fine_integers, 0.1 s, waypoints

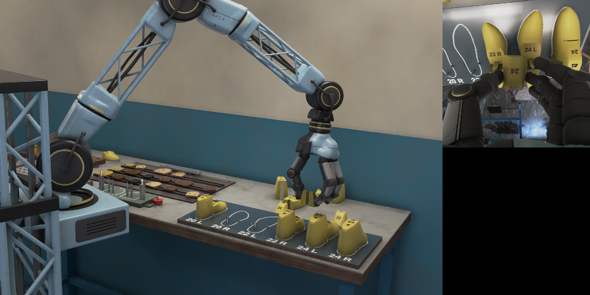R 624 -343 135, -13 -2 -99, 18 -98 0, 36, tips 0 -34 177, 30 38 178, 0 25 179, -30 37 178. Base. Camera -521 -1236 594, 65 72 -23, 75 -66 3
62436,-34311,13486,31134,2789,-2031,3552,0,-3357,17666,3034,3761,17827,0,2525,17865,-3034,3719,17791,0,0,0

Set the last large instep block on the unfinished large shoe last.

64098,-37963,12611,30800,4665,-1861,2135,0,-2648,17529,3034,3784,17825,0,1395,17542,-3034,3695,17789,-1,-1,0
